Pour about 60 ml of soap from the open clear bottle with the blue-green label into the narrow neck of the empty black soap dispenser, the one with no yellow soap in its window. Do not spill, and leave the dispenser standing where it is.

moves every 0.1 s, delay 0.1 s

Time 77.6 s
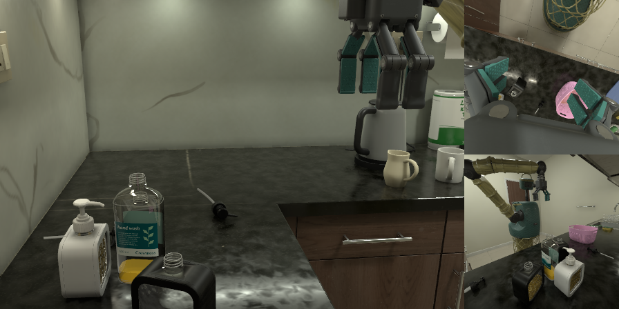C515 R541522387500600500511500401112e595469495

hold
R500500500502498501500e495503500
R499501501504496502500e488507499
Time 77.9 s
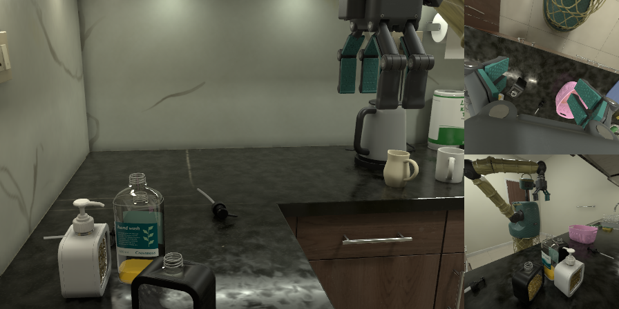C515 R541522387500600500511500401112e595469495

R497503502507494503500e487505496
R496504504510491504500
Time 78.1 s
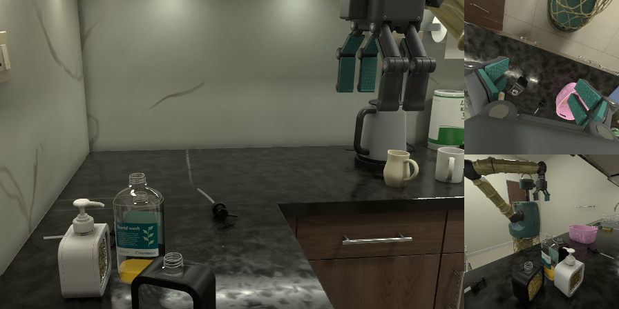C515 R540522387498600504515504401112e593470495

R495506505512489504500
R494507506514489504500
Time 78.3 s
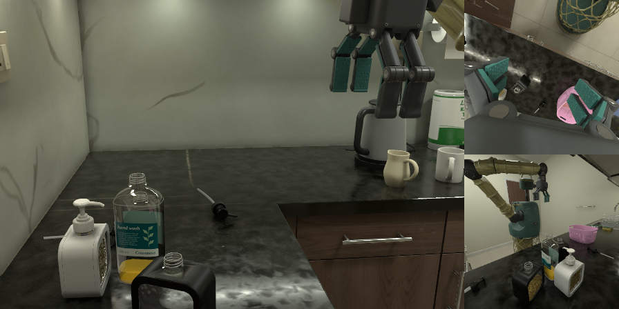C515 R539524389494599512522513403112e591470494

R491508507514489504500
R491508508515489504500
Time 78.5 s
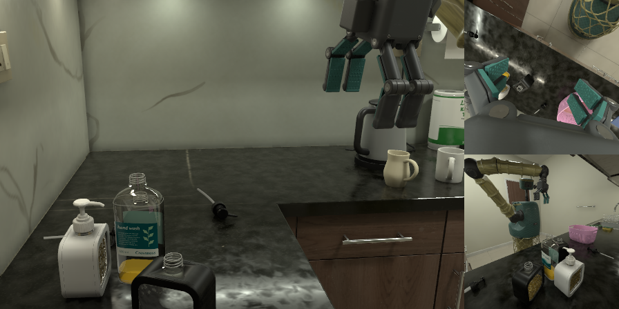C515 R538525390490597521529523407112e590469491

R491509509515489504500
R491509509515489504500e499490486
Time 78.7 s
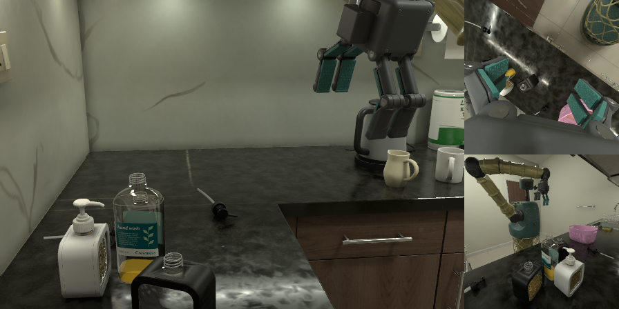C515 R536527392485594531536534413112e588467488

R490510510515489503500e502487484
R491510510515489502500
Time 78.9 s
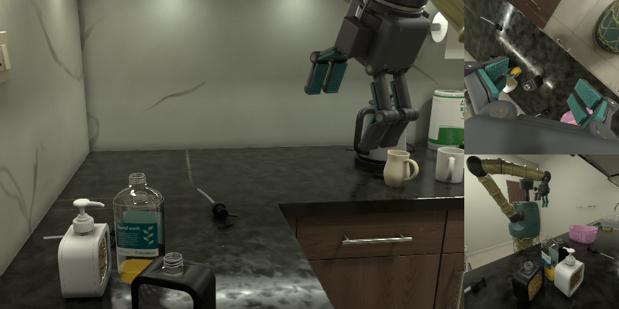C515 R533529394480590539542544421112e588465485

R490510510516490502500
R489510511516490502500
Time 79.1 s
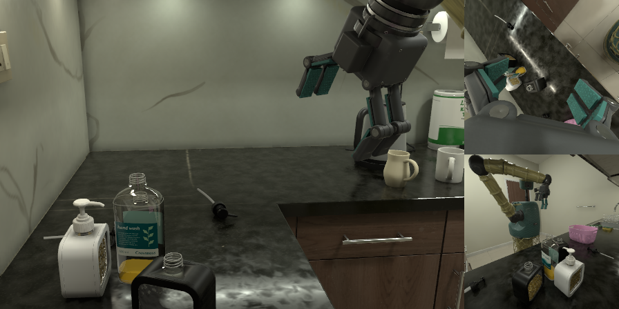C515 R531532396476585547548553430112e588463482

R489511511515489502500
R490510511515489501500
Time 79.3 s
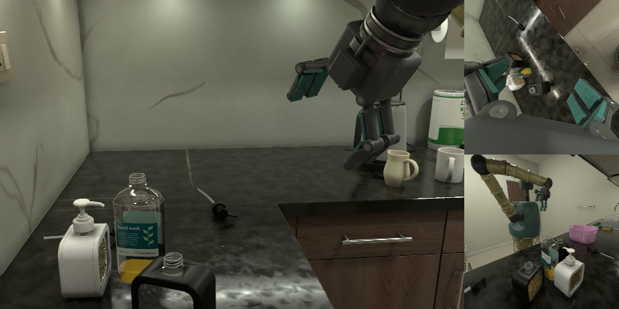C515 R529534399471578555552561441112e586462479

R490510512516490501500
R489511511516490501500
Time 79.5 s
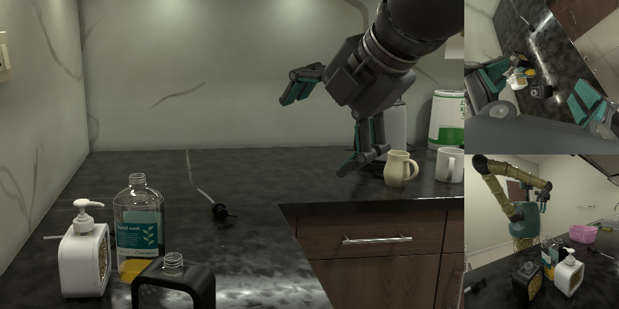C515 R527536402466571561556568453112e585462477

R489512510515489500500
R489511511515489500500e498495489
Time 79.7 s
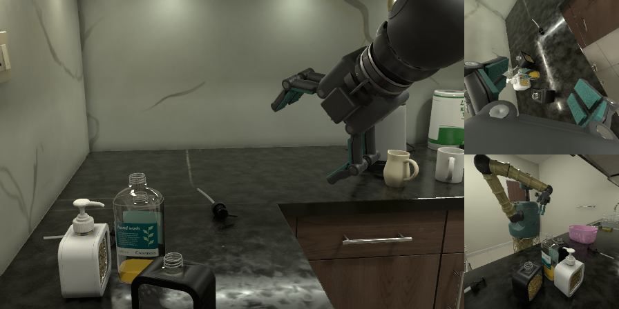C515 R524539404460564566559573465112e584461474

R489511512515489500500e501491486
R489511510515489500500e499494487
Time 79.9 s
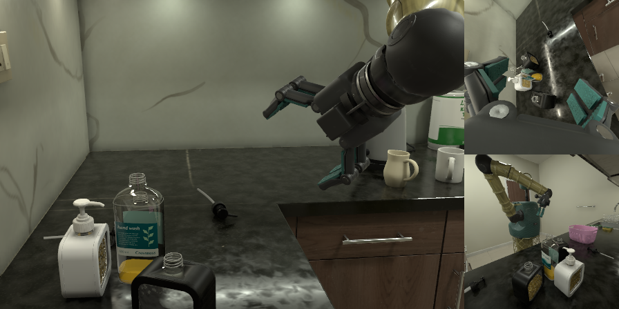C515 R521541407455556569561576479112e583461472

R489511510515489500500e502490483
R489512511515489499500e507485477
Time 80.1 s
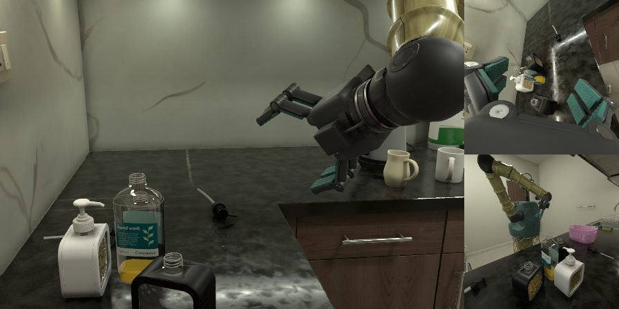C515 R520543408451550571563577489112e583459470

R490511511515489499500e504489481
R489511510515489499500
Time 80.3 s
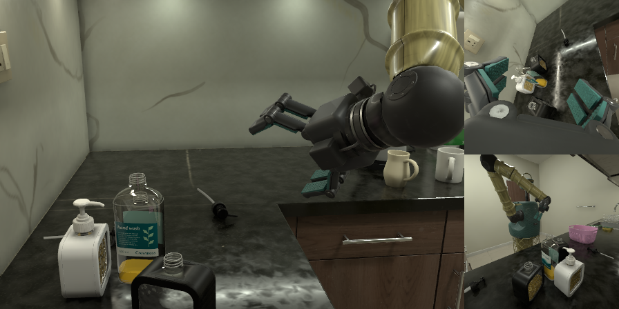C515 R516546412444540572564577507112e584456465

R488512511515489499500e500493483
R488512512515489499500e505486474
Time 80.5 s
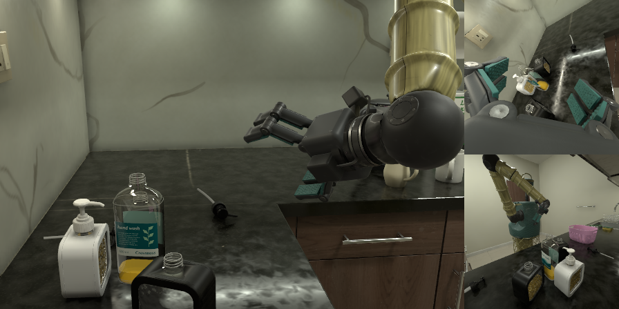C515 R514549414438533571563575521112e583455462

R490511510515489499500e502490478
R489511509514488498500e499493481
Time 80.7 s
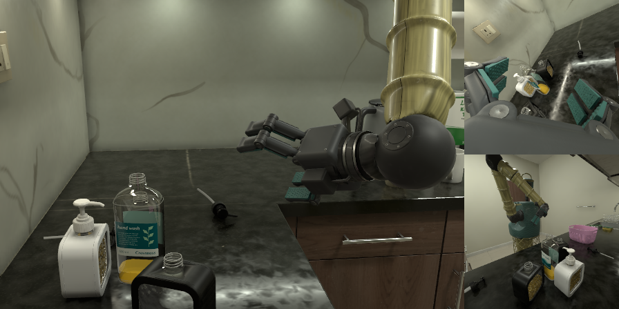C515 R511552417432525570561571534112e584452456

R487513511514488498500e502489471
R487512511514488498500e501490468
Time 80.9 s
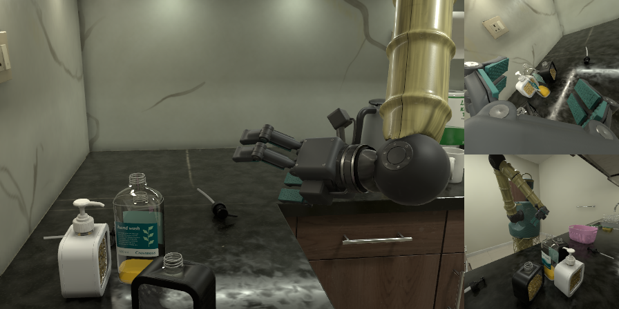C515 R508554419427519565559566547112e584451452

R489511508514489498500e499493470
R489512509514489498500e497495469
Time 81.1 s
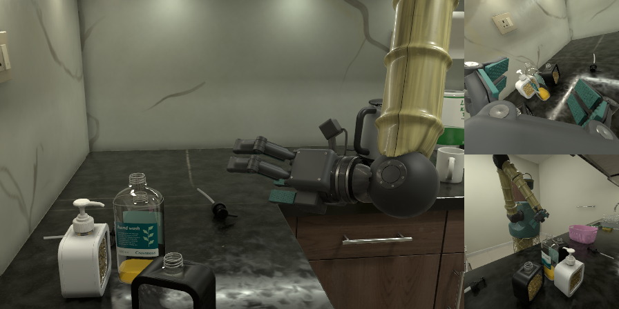C515 R505557421421513561555559559112e584449445

R488514511514488497500e495497467
R487513510514488497500e495497458
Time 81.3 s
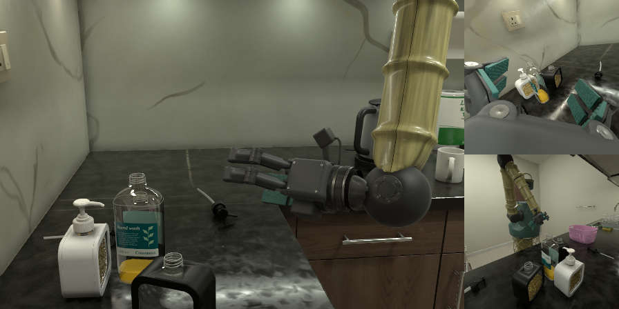C515 R503560423417508555550551569112e583448438

R488512509514488498500e494498445
R488513508514488497500e491503438
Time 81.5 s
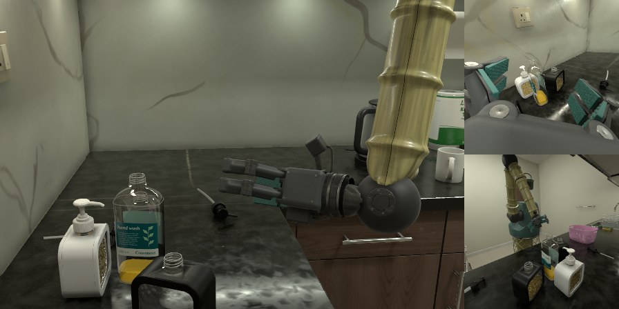C515 R500563426412504548544543579112e582447429

R487513509514488497500e488508437
R486513510513488497500e485515439
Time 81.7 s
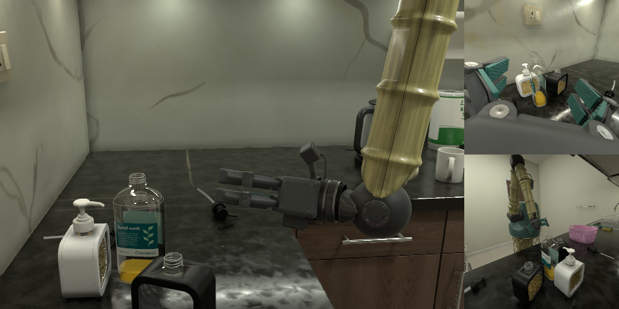C515 R497566427408501539537533587112e580448416

R486514509513488497500e482521440
R487514508513488497500e479525450
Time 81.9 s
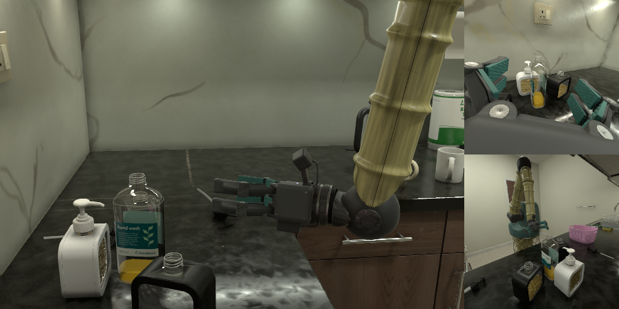C515 R494569430405499530529523593112e576451403

R488513507512489497500e478523472
R489512507511490497500e480518491
